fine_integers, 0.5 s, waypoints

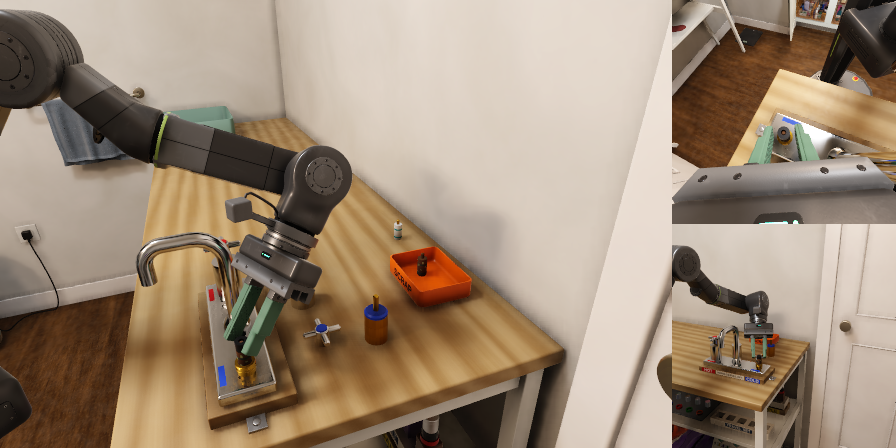R 306 -504 907, -63 14 -77, 22 98 0, 30. Camera 22 -834 1262, 76 49 -44, 52 -85 -5
30633,-50357,90729,-2706,-24324,-992,2981

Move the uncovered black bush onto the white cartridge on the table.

30640,-50344,90744,-2700,-24340,-983,1281
